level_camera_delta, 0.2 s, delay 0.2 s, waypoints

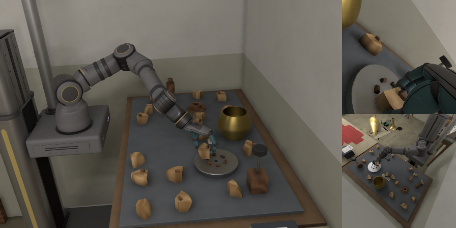R 87 628 935, 17 98 -11, 90 -20 -38, 30, tips 12 15 105, 18 58 105, 3 58 105. Base. Camera 694, -2 46 89, 100 5 0

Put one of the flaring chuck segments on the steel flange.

R499510499500499500486t501512498i500492498m500496499 B501500500
